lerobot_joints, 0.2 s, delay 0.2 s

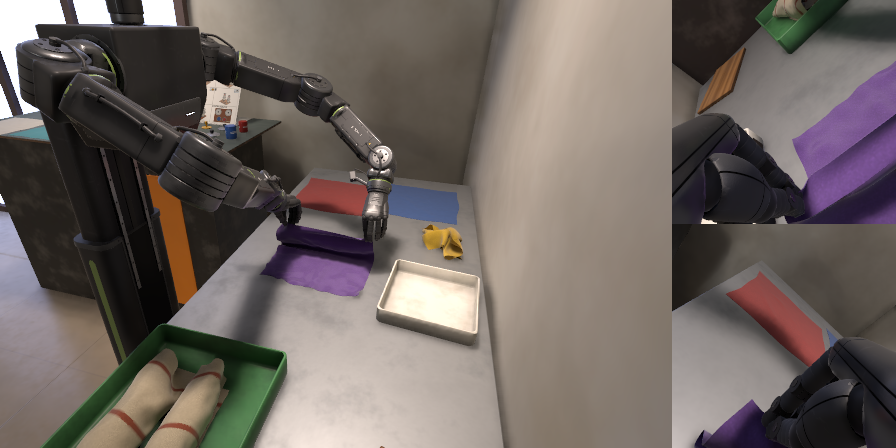R joints 72 15 -119 106 21 -21 49, 326 124 893, 2 21 -98, 9 97 22, 0, tips 11 37 104, 17 41 105, 2 39 106, -11 39 103, -23 40 91. L joints 72 30 -103 61 -48 47 98, 559 112 892, 0 -6 -100, -3 100 -6, 0, tips 12 -37 105, 15 -44 106, 4 -43 106, -11 -39 102, -23 -40 92. Torso joints 831. Base. Camera 678 -727 1383, -21 85 -48, 97 25 3
{"right_j1.pos": 71.6, "right_j2.pos": 15.3, "right_j3.pos": -119.0, "right_j4.pos": 106.3, "right_j5.pos": 21.0, "right_j6.pos": -21.2, "right_j7.pos": 49.2, "right_grip.pos": 0, "right_thumb_x.pos": 11.3, "right_thumb_y.pos": 37.3, "right_thumb_z.pos": 103.6, "right_index_x.pos": 17.3, "right_index_y.pos": 41.2, "right_index_z.pos": 105.2, "right_middle_x.pos": 1.9, "right_middle_y.pos": 39.0, "right_middle_z.pos": 106.0, "right_ring_x.pos": -10.6, "right_ring_y.pos": 38.5, "right_ring_z.pos": 102.6, "right_little_x.pos": -22.7, "right_little_y.pos": 40.1, "right_little_z.pos": 91.2, "left_j1.pos": 72.0, "left_j2.pos": 30.1, "left_j3.pos": -103.4, "left_j4.pos": 61.4, "left_j5.pos": -47.6, "left_j6.pos": 46.7, "left_j7.pos": 98.0, "left_grip.pos": 0, "left_thumb_x.pos": 12.1, "left_thumb_y.pos": -37.0, "left_thumb_z.pos": 105.1, "left_index_x.pos": 14.8, "left_index_y.pos": -43.7, "left_index_z.pos": 105.7, "left_middle_x.pos": 4.3, "left_middle_y.pos": -43.2, "left_middle_z.pos": 105.9, "left_ring_x.pos": -10.8, "left_ring_y.pos": -38.7, "left_ring_z.pos": 101.8, "left_little_x.pos": -22.6, "left_little_y.pos": -40.0, "left_little_z.pos": 92.2, "t1.pos": 831.0, "forward.pos": 0.0, "left.pos": 0.0, "turn_left.pos": 0.0}

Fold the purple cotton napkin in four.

{"right_j1.pos": 67.8, "right_j2.pos": 25.8, "right_j3.pos": -118.1, "right_j4.pos": 109.7, "right_j5.pos": 15.0, "right_j6.pos": -15.7, "right_j7.pos": 46.4, "right_grip.pos": 1, "right_thumb_x.pos": 15.8, "right_thumb_y.pos": 58.6, "right_thumb_z.pos": 93.0, "right_index_x.pos": 16.1, "right_index_y.pos": 26.6, "right_index_z.pos": 98.4, "right_middle_x.pos": 4.5, "right_middle_y.pos": 31.3, "right_middle_z.pos": 101.7, "right_ring_x.pos": -10.5, "right_ring_y.pos": 39.0, "right_ring_z.pos": 102.4, "right_little_x.pos": -22.7, "right_little_y.pos": 40.5, "right_little_z.pos": 91.7, "left_j1.pos": 73.8, "left_j2.pos": 23.1, "left_j3.pos": -107.6, "left_j4.pos": 60.3, "left_j5.pos": -51.3, "left_j6.pos": 43.1, "left_j7.pos": 105.9, "left_grip.pos": 0, "left_thumb_x.pos": 15.6, "left_thumb_y.pos": -62.8, "left_thumb_z.pos": 93.1, "left_index_x.pos": 16.5, "left_index_y.pos": -28.3, "left_index_z.pos": 99.6, "left_middle_x.pos": 4.3, "left_middle_y.pos": -35.2, "left_middle_z.pos": 101.6, "left_ring_x.pos": -10.8, "left_ring_y.pos": -38.6, "left_ring_z.pos": 101.7, "left_little_x.pos": -22.6, "left_little_y.pos": -39.9, "left_little_z.pos": 92.2, "t1.pos": 831.0, "forward.pos": -0.1, "left.pos": 0.0, "turn_left.pos": 0.0}
